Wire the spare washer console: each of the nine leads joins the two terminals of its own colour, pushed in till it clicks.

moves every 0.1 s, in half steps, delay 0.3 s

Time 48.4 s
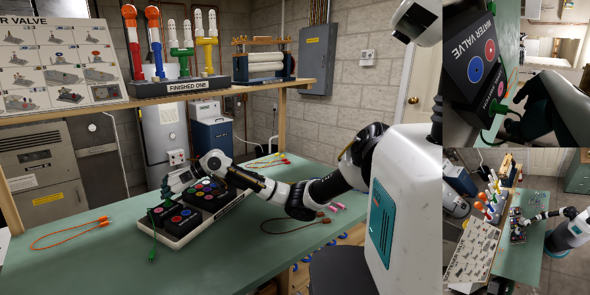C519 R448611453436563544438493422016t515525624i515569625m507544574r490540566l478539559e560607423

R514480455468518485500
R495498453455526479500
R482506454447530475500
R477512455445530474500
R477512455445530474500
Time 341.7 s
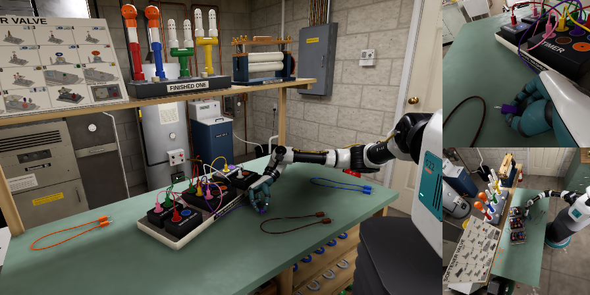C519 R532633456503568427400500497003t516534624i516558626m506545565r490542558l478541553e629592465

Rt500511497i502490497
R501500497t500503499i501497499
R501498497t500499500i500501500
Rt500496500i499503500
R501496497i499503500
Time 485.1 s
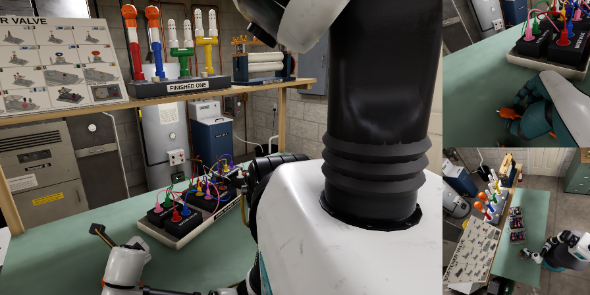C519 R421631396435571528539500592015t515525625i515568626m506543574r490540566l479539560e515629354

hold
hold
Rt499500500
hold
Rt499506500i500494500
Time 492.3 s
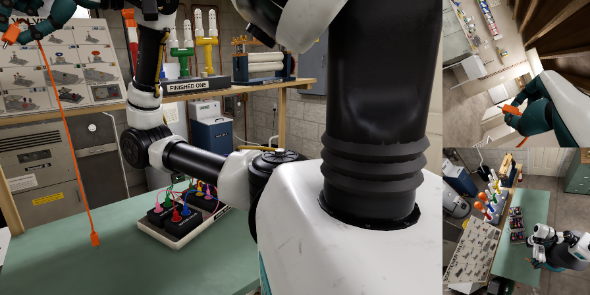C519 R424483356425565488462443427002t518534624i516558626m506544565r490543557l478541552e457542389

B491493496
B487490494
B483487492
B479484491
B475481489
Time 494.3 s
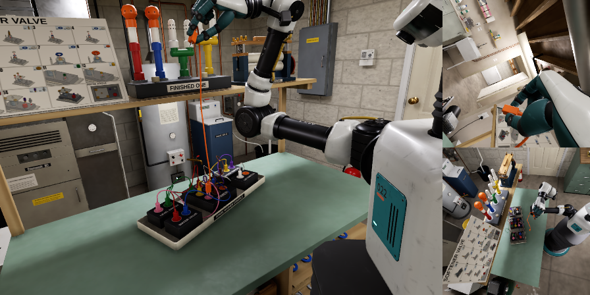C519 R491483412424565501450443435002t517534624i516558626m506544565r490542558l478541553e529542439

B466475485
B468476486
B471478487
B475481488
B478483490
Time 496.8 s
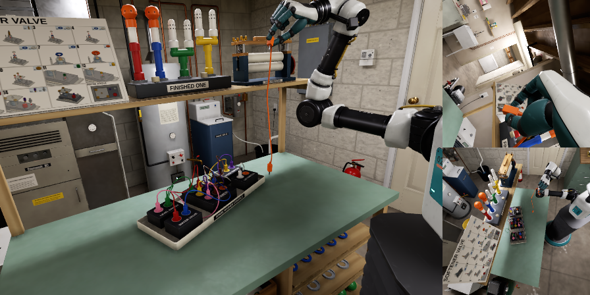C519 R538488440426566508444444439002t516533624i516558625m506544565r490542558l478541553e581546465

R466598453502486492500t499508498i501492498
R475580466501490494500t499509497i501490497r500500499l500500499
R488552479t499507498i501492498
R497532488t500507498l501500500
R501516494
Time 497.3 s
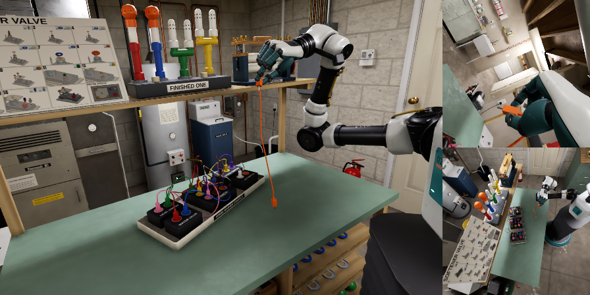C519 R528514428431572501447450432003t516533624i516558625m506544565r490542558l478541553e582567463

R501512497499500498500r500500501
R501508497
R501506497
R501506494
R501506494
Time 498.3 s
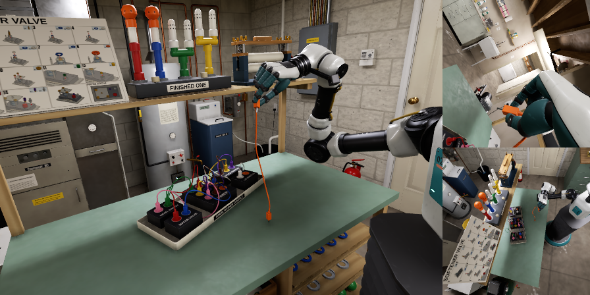C519 R526526426432573499447450431003t516533624i516558626m506544565r490542558l479541553e589576465

R496514548501506476500
R495514561500506471500
R495516565500506471500
R494520571500510471500
R494528578498516472500t500508498
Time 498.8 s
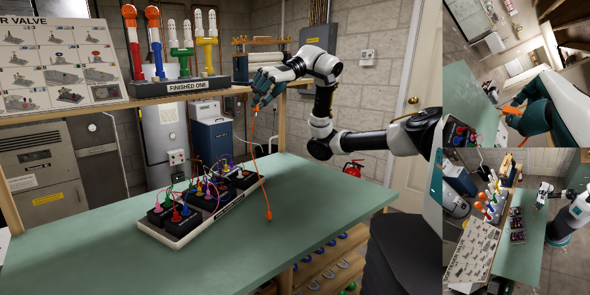C519 R526530432440580501441456432003t516533624i516558626m506544565r490542558l479541553e592574467

R495536590500530478500
R495544601503542483500
R498550609507552488500
R496556610512556492500t501509498i502491497r500500499
R495566601519558500500t501510497i502489496m500501499l500500499
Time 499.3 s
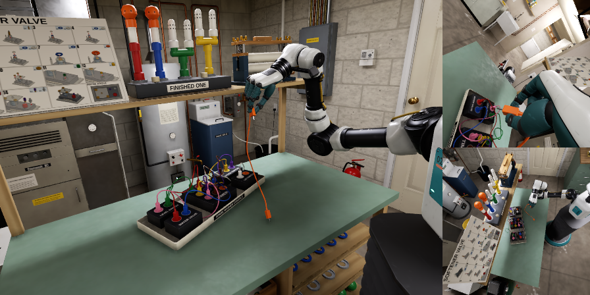C519 R525538452460592505425471441003t516533624i516558626m506544565r490542558l479541553e594571469

R494574593530554506500t501512497i502488496r500501498
R497576579542548513500t501513496i502487495
R498576566550540515500t501515495i502486495m500500499l500501499
R497574557555534511500i502485494
R495572554557530506500
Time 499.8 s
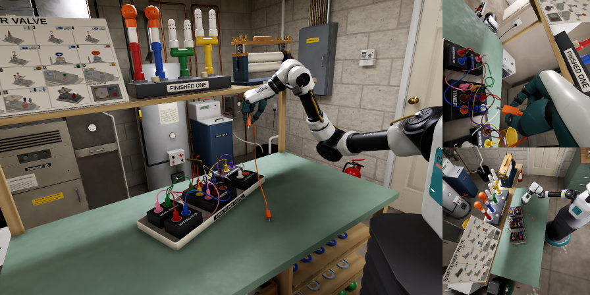C519 R524553479472591531405479478003t516533625i516557626m506545564r490542557l478541552e604580470

R492576553548532497500
R491582552534536490500
R487590552511544483500
R487596552494548480500
R486596548485546481500
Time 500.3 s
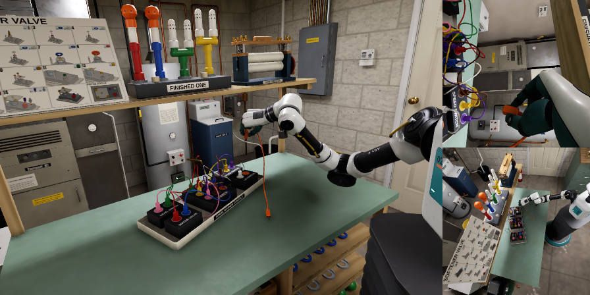C519 R524572497483567572403478497002t516534625i516557625m506545563r490543556l478542551e607601457

R488592539485540484500
R493584529488528489500
R498574518494516494500
R504558509
R505546504t501510497i502490497
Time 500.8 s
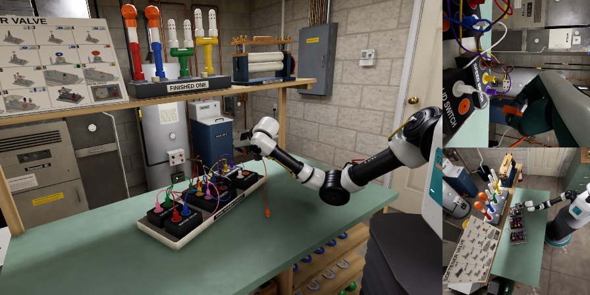C519 R522595510520569569406494533002t516534625i516557625m506545563r490543556l478542551e594607443

R504524502t501507498i501494498
Rt499508498i501493498m500500501r500500501l500499501
Rr500499501
Rm500500502
hold
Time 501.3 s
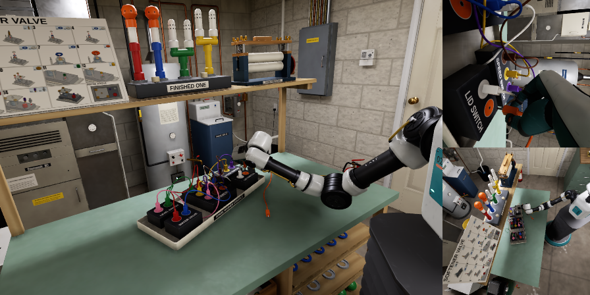C519 R522610513526571566408497540003t516533625i516558626m506545563r490543556l478542551e595609441

hold
R503508498506500498500
R503518498509500496500
R502522496508500497500i502491497l501500501
R501512497t501508498
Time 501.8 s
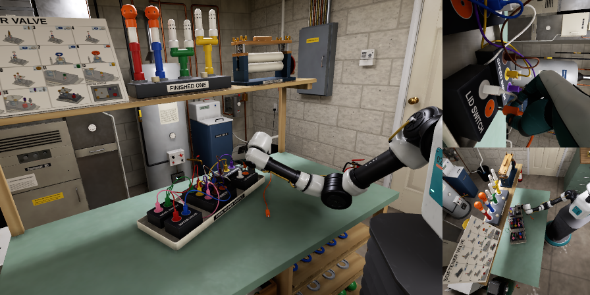C519 R522610513526570566408497539003t515533625i516558626m506545565r490542557l478541552e595610441

R503508498i501492498r500500501
R503508498
R503506498
R501506497t501509498i502490497
Rt501511497i502489496m500500499r499500499l500500499
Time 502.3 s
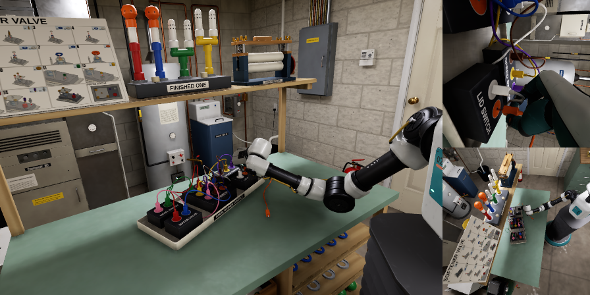C519 R522614513527567569408497539003t515533625i516558626m506545565r490542558l479541553e597612439

Rt501512497i502487496
Rt501513496i502486495m500500498r500501498
Rt502515495i503485494l500501499
Rt502516495i503483494
Rt503525490i504475489
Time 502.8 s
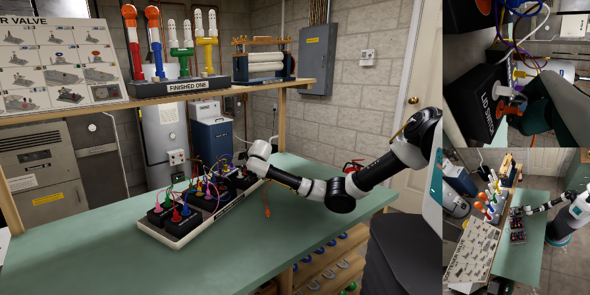C519 R522615513527567569408496539002t514534625i516558626m506545564r490542558l478541552e597612439

Rt505535483i507465481
R503500498
R505504497i506465480
R505506497
R506510498t505535483
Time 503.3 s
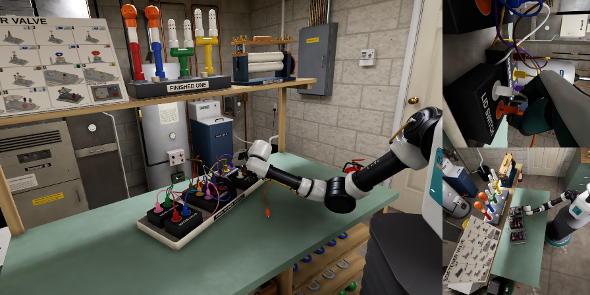C519 R522615513527567569408496539001t514535624i517558626m506545563r490543556l478542551e597612439

R506514498
R506516498
R508518497
R508522497
R509522499
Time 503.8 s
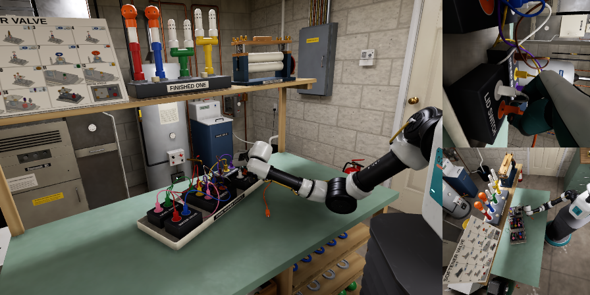C519 R523616513526567570408496539000t513536624i516558626m506545563r490543556l478542551e598612439

R509522499
R509524499
hold
hold
hold
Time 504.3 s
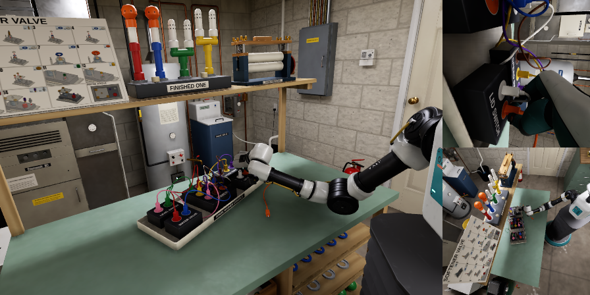C519 R523618513526567570408495539000t513536624i516558626m506545563r490543556l478542551e599613438

R504514499
R503504498
R501498497
R501492497
R502492496
hold
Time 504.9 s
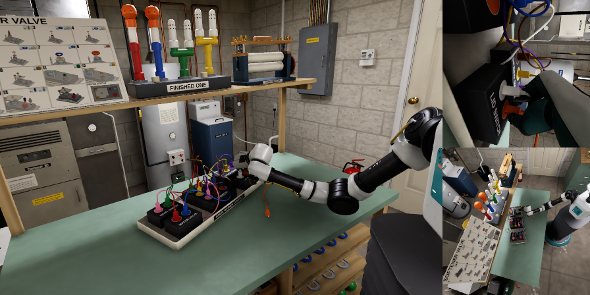C519 R523618513526567569408495539000t513537624i516559626m506545563r490543556l478542551e598613438

hold
hold
hold
Rt504524489i505473487m500500502r500499502l501499501
Rt502505497i501493496m500499507r500496504l501499503
Rt501491500i499508499m500499506r500498508l501498504
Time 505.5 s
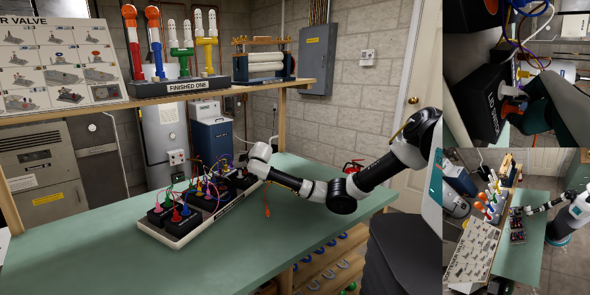C519 R523617513527567569408496539000t514536624i516558626m506545563r490543556l478542551e598613438

Rt501489500i499510499m500499509r500499507l501498507
Rt501488501i499510500m500500507
Rt500494501i499505501m500499506r500500502
Rt500499500i500501500m499501504r500500501l500500501
Rt500501500i500499500
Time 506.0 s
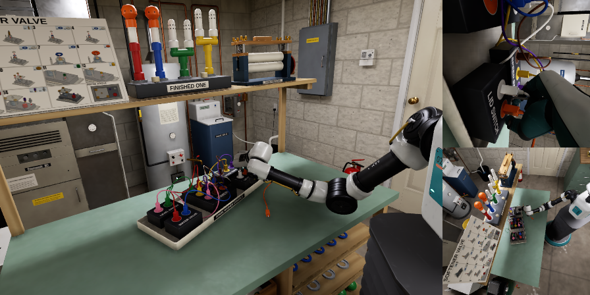C519 R523617513527567569408496539012t515528624i515566625m507543572r490540564l479539557e598613438

hold
Ri500499500
R501496497m500501500
R499494496m500500499
R497488488
R493478478m500500499
R485462459
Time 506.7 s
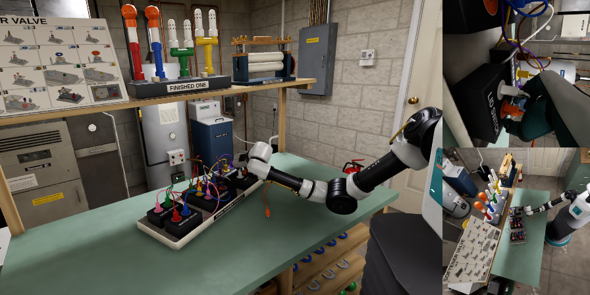C519 R523617513527567569408497539016t515525624i515569625m506544576r490540566l479539559e598613438

R479450442499498503500
R470448422494496509500i500499500m501500499
R464454409488494518500m500500499
R458466393480492528500i500497500
R459478383474490537500
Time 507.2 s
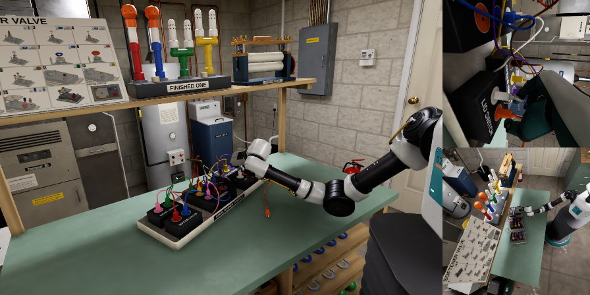C519 R520612506527568569408496539017t515525624i515570626m506544575r490540566l479539559e594613434

R462484377467486544500i500497499
R468486380463486549500i500499499
R478490387458486552500i500501500
R491500396455486551500
R506512407452484551500
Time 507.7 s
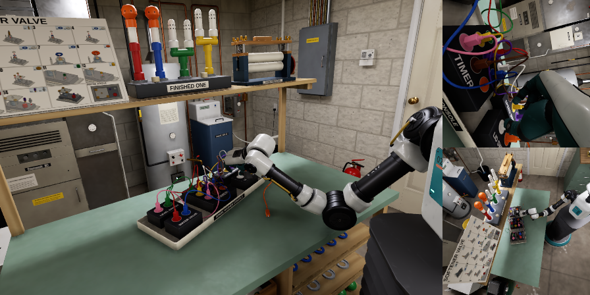C519 R509605480503582556408480534016t515525624i515568626m506544574r490540566l479539559e588616420

R520524422451484549500
R530532444457486540500
R530534461465488530500
R520522480479492516500
R508508490490496507500
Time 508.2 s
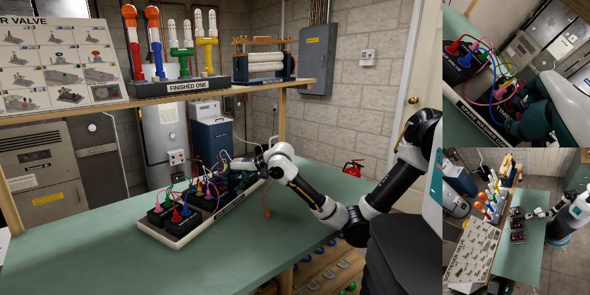C519 R507608453457589517419454537016t515525624i515569626m506544574r490540566l479539559e608626412

hold
hold
hold
hold
hold
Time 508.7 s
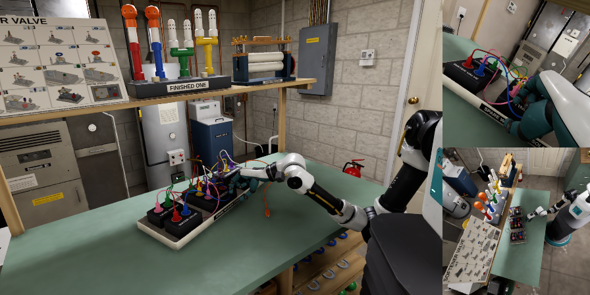C519 R510612449447585503423450540016t515525624i515569626m506544574r490540566l479539559e616627415

R501498502
hold
R500498500
hold
hold
hold
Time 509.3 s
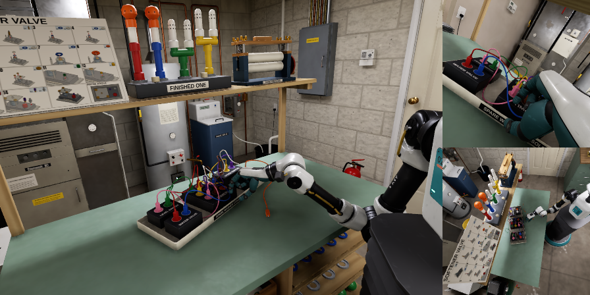C519 R510612449447585503423450539016t515525624i515569626m506544574r490540566l479539559e616627416

B499499495
B497496482
B494491464
B490487448
B488485439
B488485438
B490487446
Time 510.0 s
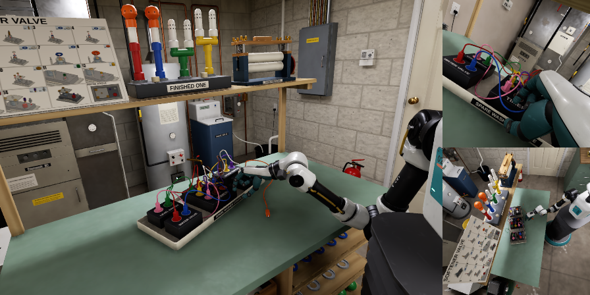C519 R515612456448585506425451543016t515525624i515569626m506544574r490540566l479539559e621627417

B493490460
B496495478
hold
hold
hold
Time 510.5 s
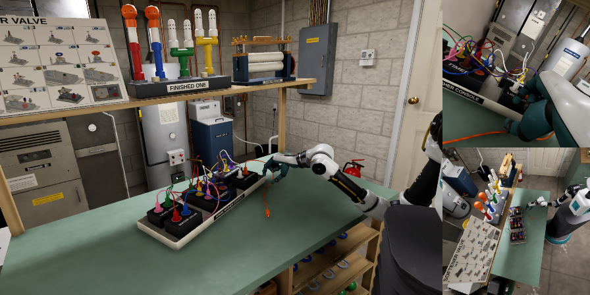C519 R546612481449585516435450557016t515525624i515569626m506544574r490540566l479539559e640627422

hold
hold
hold
hold
hold
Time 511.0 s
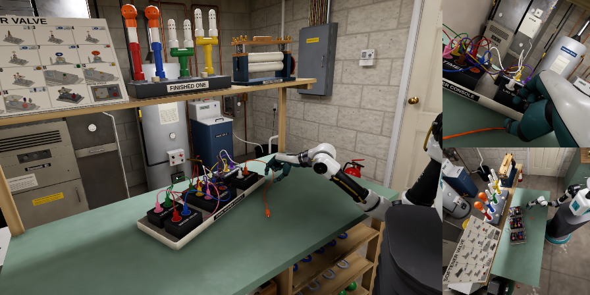C519 R547612482450585517435450558016t515525624i515569626m506544574r490540566l479539559e642627422

R495500490490490496500
R491502484477478493500
R487504478464466489500
R486508471457458486500
R482510466451452486500
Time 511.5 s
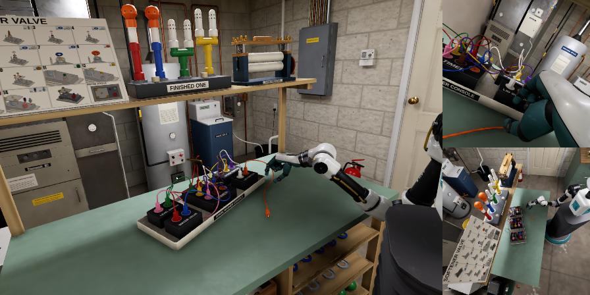C519 R547612481450586514434452558016t515525624i515569626m506544574r490540566l479539559e642627423

R479512463448450483500
R479514463447448485500
R478514462447448485500
R479522463455456487500
R482532466464466489500
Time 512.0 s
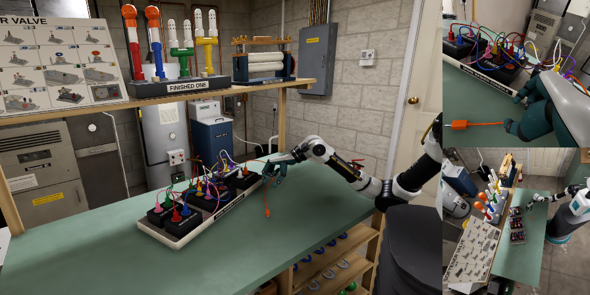C519 R543615473464587467412479543016t515525624i515569626m506544574r490540566l479539559e643618444

R491540471478480494500
R497538479490490496500
R501522487
R500508494500500500500
R500498497
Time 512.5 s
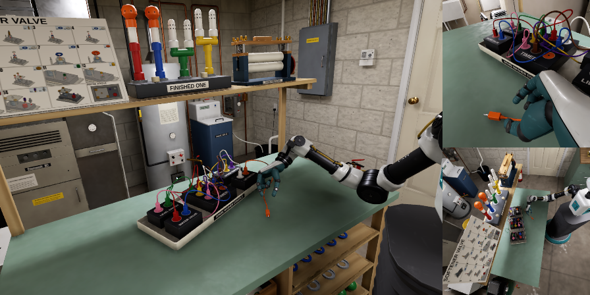C519 R540622464489572431401500515016t515525624i515569626m506544574r490540566l479539559e632612450

hold
R500496497
hold
hold
R500496497
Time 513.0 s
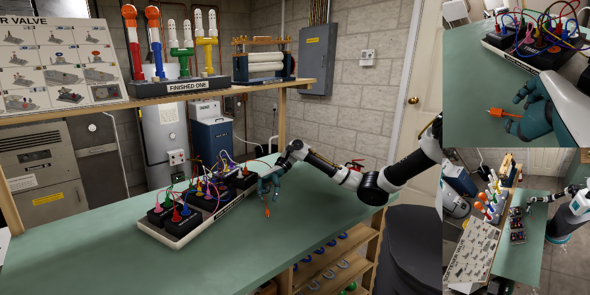C519 R540626462490571430401500514016t515525624i515569626m506544574r490540566l479539559e632613449

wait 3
R496504480500496500500
R491512465500492500500
R487522454500492500500
R490524457501494501500
R495524466
R499520477500498500500
hold
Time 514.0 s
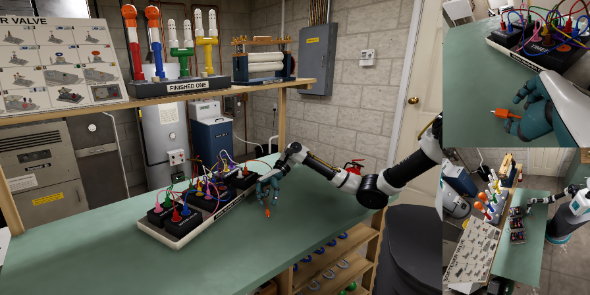C519 R538629456493571429400500510016t515525624i515569626m506544574r490540566l479539559e629616443

hold
hold
Rt500505500i500495500
hold
Rt500505500i500494500
Rt500504500i500494500
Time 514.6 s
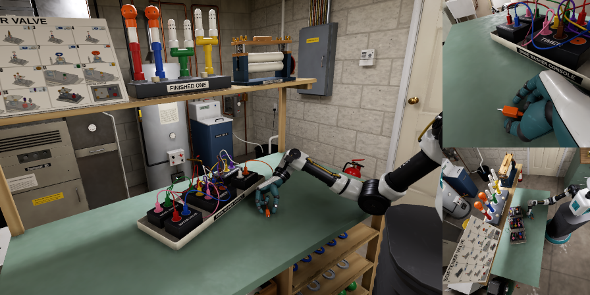C519 R537633453494571429400500508016t515525624i515569626m506544574r490540566l479539559e628617441

Rt500504500i501494500
Rt500504500i501494500
Rt500504500i501494500
Rt500503499i500496498
Rt500508497i501491496m500500498r500500498l500500498
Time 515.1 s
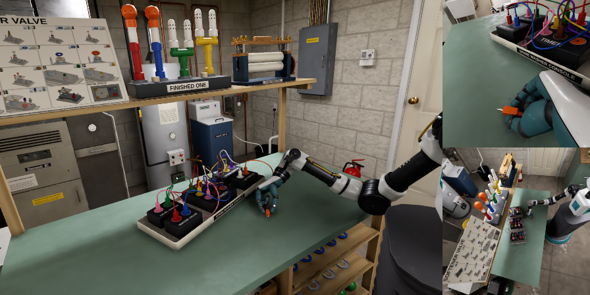C519 R537632453494571429400500508005t515532624i516560626m506544574r490540566l479539559e628617441

Rt501514495i502486494m500500497r500500497
Rt501515495m500500497l501500497
Rm500500497r500500497
Rm500500497r500500497l501501497
Rm500500497
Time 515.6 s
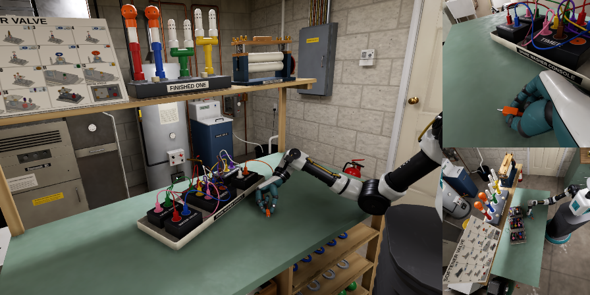C519 R537632453494571429400500508003t515533624i516557625m506544573r490540564l479539558e628617441

Rm500500497r500500497l500500498
Rm500500497l500500498
R500488497t502514496m500500497r500501497l500500498
R500472497501498501500
R495456503509494505500m500500497l500501499
R486444509518488510500r499501499l500501499
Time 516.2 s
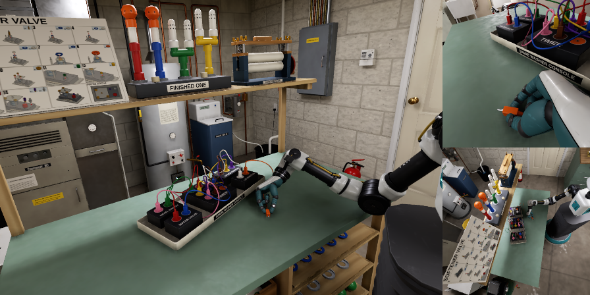C519 R537632453494571429400500508002t515533624i516557625m506545567r491540559l479540554e628617441

R474442517529480518500
R463446523543472527500
R456454528551466532500m500500499r500501499l500501499
R456456531556462534500
R456456531556462534500
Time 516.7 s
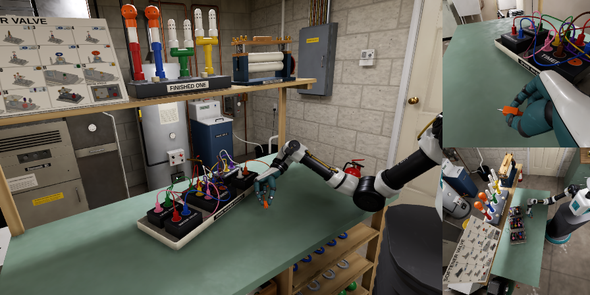C519 R535623455494578437400493501002t515534624i516557625m506545564r490541557l479541552e624614443

R458458532556462534500
R458458532557462535500
R458458532557462535500
R459460531556462536500
R458462532556462536500
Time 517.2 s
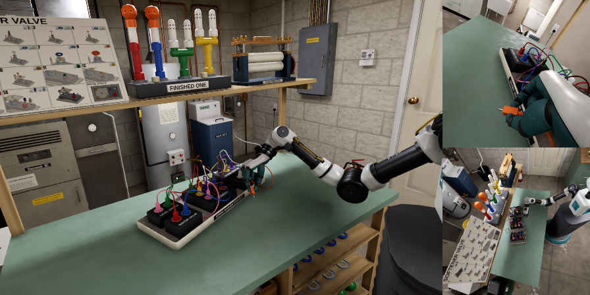C519 R524614465484595473411474463002t515534624i516557625m506545563r490542556l478542551e610606444

R458462532557462535500
R459464534556464534500
R461470532553464534500
R465484530547468528500
R472504523537476522500
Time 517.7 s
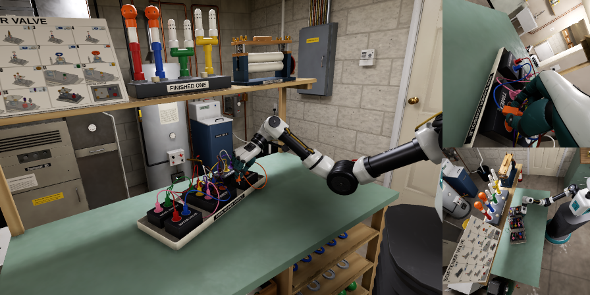C519 R512605475458590509437478426002t515534624i516557625m506545563r490542556l478542551e601598445

R480530514522486514500
R485546505510494506500
R490546502503498503500
R494532500
R500516497
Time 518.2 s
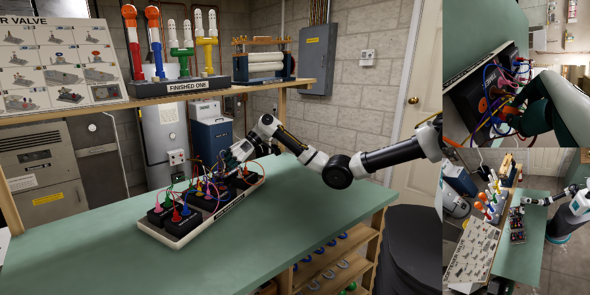C519 R502605483435572526460497409002t515534624i516557625m506545563r490542556l478542551e598594446

hold
hold
hold
hold
hold
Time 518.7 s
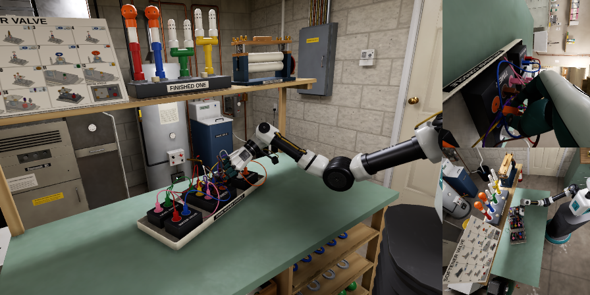C519 R501611483435571526460497408002t515534624i516557625m506545563r490542556l478542551e599595445

R497504489503500503500
R493510478503500505500
R487510470503500505500
R484502467
R481498470
R484496475
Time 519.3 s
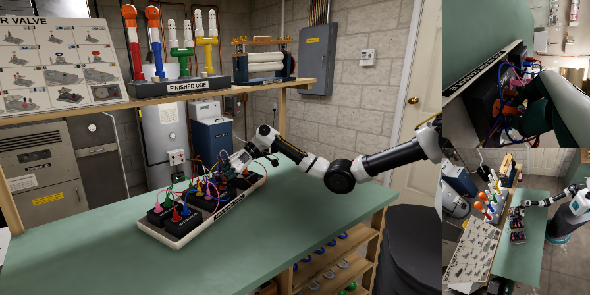C519 R500613480433569527460497408002t515534624i516557625m506545563r490542556l478542551e599597442

R490494496
R499494516
R509492526
R515492522
R513492512
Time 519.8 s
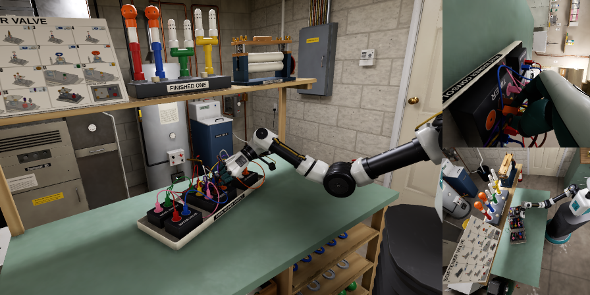C519 R496613477433569527460497408002t515534624i516557625m506545563r490542556l478542551e596597439

hold
hold
hold
R490500496500500497500
R481504494501500496500
R473502492501500496500
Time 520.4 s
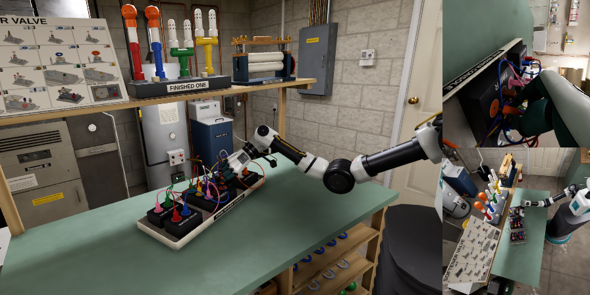C519 R499612481433569527460497408002t515534624i516557625m506545563r490542556l478542551e598596443

R477500490
R491494492
R511494497
R524492503
R529492504
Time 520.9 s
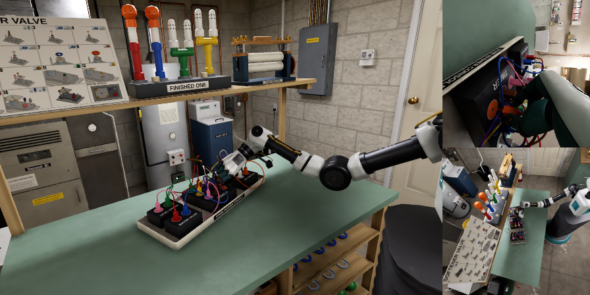C519 R494613480435570527460499408002t515534624i516557625m506545563r490542556l478542551e594592442

R520494502
hold
hold
hold
R505498483
